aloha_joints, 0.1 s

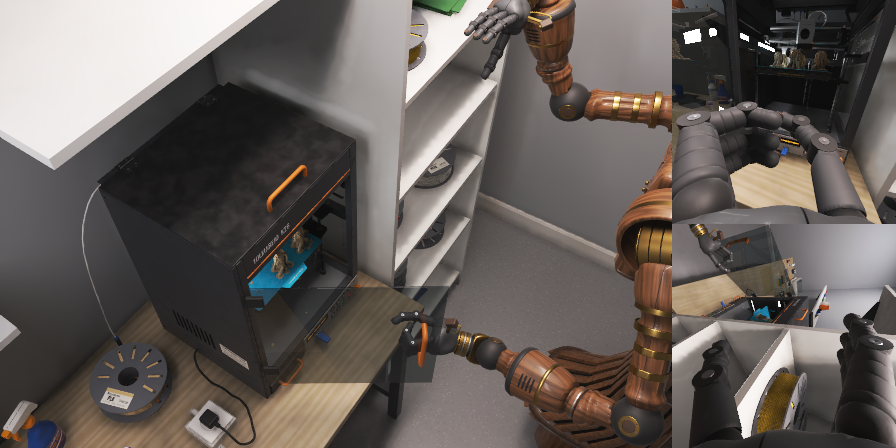R joints 74 -14 87 61 -110 -19, 579 72 751, 11 90 -41, 6 41 91, 126, tips 0 -75 145, 23 74 147, 0 74 147, -23 74 147. L joints -26 38 105 86 35 41, 516 490 254, 95 29 14, 29 -96 0, 0, tips 0 1 145, 23 -11 108, 0 -12 108, -23 -11 108. Torso joints 826. Camera 140 1212 1611, 39 -51 -77, -82 -57 -3
[-0.462, 0.664, 1.830, 1.494, 0.606, 0.712, 0.00, 0.000, 0.001, 0.145, 0.023, -0.011, 0.108, 0.000, -0.012, 0.108, -0.023, -0.011, 0.108, 1.298, -0.244, 1.513, 1.072, -1.921, -0.331, 1.00, 0.000, -0.075, 0.145, 0.023, 0.074, 0.147, 0.000, 0.074, 0.147, -0.023, 0.074, 0.147, 0.826]

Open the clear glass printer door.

[-0.536, 0.775, 1.815, 1.500, 0.683, 0.823, 0.00, 0.000, 0.001, 0.144, 0.023, -0.011, 0.108, 0.000, -0.012, 0.108, -0.023, -0.011, 0.108, 1.298, -0.243, 1.513, 1.073, -1.921, -0.332, 1.00, 0.000, -0.075, 0.145, 0.023, 0.074, 0.147, 0.000, 0.074, 0.147, -0.023, 0.074, 0.147, 0.826]
